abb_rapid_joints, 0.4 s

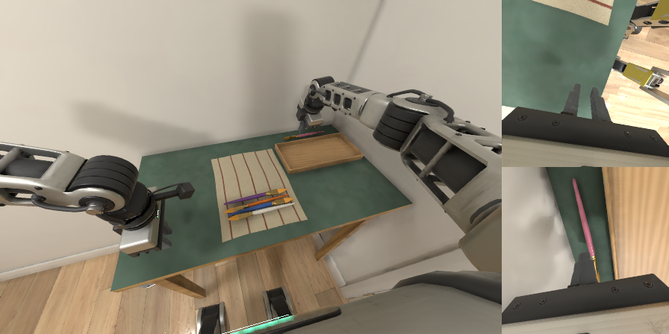R joints 77 29 -84 34 -100 62 -87, 662 -354 46, 31 -4 -95, -95 -6 -31, 0. L joints 107 41 -125 135 -97 65 5, 290 146 77, 0 0 -100, -100 -6 0, 20. Torso joints 398. Base. Head -12 48. Camera 117 -16 470, 65 -14 -74, -21 -98 0
T_ROB_R: MoveAbsJ [77.2,29.2,-84.4,34.0,-99.7,62.3,-86.8], vmax, fine, tool0;
T_ROB_R: g_MoveTo 0.0;
T_ROB_L: MoveAbsJ [107.4,41.3,-124.7,135.3,-97.2,64.5,5.1], vmax, fine, tool0;
T_ROB_L: g_MoveTo 20.5;
Set_torso [398.4];
Set_base [0.0,0.0,0.0];
Set_head [-11.9,48.1];

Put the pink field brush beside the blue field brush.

T_ROB_R: MoveAbsJ [75.7,25.4,-82.0,24.0,-95.8,62.8,-95.6], vmax, fine, tool0;
T_ROB_R: g_MoveTo 22.0;
